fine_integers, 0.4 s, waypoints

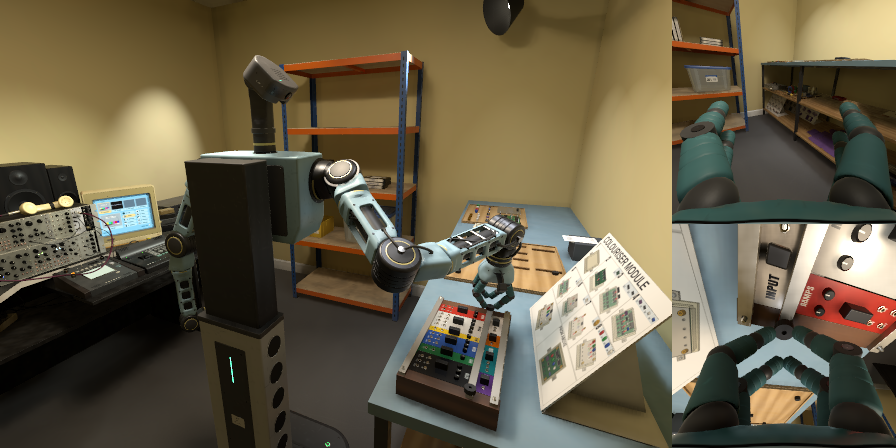R 202 -607 931, 25 6 -97, -22 98 0, 15, tips 18 -16 130, 19 16 131, -19 6 127, -19 -8 128. L 205 260 733, 83 -54 10, -55 -84 4, 112, tips 19 66 131, 19 -66 131, -19 -66 131, -19 66 131. Base. Camera -730 -601 1401, 86 42 -28, 44 -90 -2
20213,-60713,93059,-3140,28670,477,1528,1826,-1553,13011,1857,1595,13077,-1857,581,12734,-1857,-761,12762,20502,26032,73265,17872,-4944,19474,11170,1857,6608,13106,1857,-6601,13108,-1857,-6603,13107,-1857,6609,13104,0,0,0

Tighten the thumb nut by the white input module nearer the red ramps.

19733,-62327,93051,12026,26445,-1572,12,1833,-798,12741,1857,213,12605,-1857,178,12607,-1857,-341,12621,20482,26043,73271,17866,-4949,19481,11170,1857,6610,13104,1857,-6606,13105,-1857,-6607,13105,-1857,6614,13101,12,-7,0
